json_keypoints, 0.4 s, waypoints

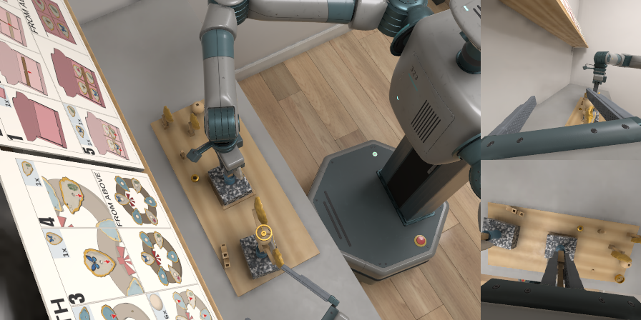R 602 -86 150, 0 0 -100, 13 -99 0, 15. L 632 285 288, 53 -85 -7, -82 -53 23, 128. Base. Camera 728 412 1404, -12 -37 -92, -94 35 -1
{"right": {"points": [601.5, -85.9, 270.3, 599.5, -68.7, 150.3, 604.0, -103.3, 150.3]}, "left": {"points": [569.4, 387.1, 296.2, 571.9, 246.4, 305.1, 693.0, 324.3, 270.6]}, "base": [0.0, 0.0, 0.000]}

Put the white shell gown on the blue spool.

{"right": {"points": [601.9, -86.1, 269.2, 598.8, -60.5, 149.2, 605.4, -112.0, 149.3]}, "left": {"points": [569.4, 387.1, 296.3, 571.9, 246.4, 305.1, 692.9, 324.2, 270.7]}, "base": [0.2, 0.1, 0.000]}
